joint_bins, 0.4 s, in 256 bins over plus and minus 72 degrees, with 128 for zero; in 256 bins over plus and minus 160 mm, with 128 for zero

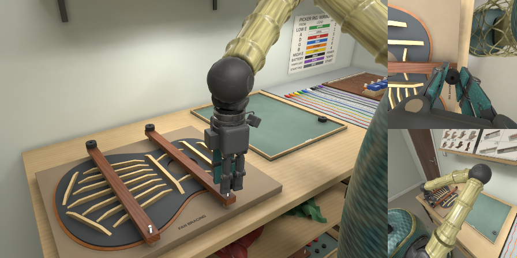R joints 124 12 76 128 -66 -67 -139, 411 139 105, 0 -1 -100, -91 41 0, 27. Torso joints 493. Base. Camera 62 554 501, 66 -60 -45, -68 -73 -2

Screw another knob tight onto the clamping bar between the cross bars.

128 128 128 128 127 128 128 1 128 128 128 128
